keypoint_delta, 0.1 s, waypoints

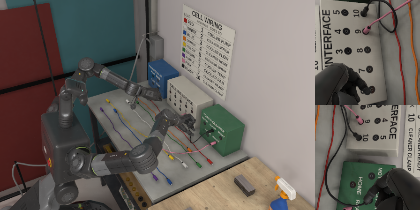R 182 1075 1245, 69 70 -17, 24 0 97, 12, tips 15 28 124, 15 66 126, 6 44 74, -10 40 66, -21 39 59. L -12 1120 1604, 19 69 70, -97 1 26, 19, tips 15 -23 124, 15 -71 125, 6 -43 74, -10 -40 66, -21 -39 60. Base. Camera 1215, 0 59 81, 100 0 0

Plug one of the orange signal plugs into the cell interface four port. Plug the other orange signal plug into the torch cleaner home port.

R488530526474500457494500459t500500500i499500500m500500500r500500499l501501499 L464499578446502493458502515t500500500i500500500m500500499r500500500l501500499 B500500500
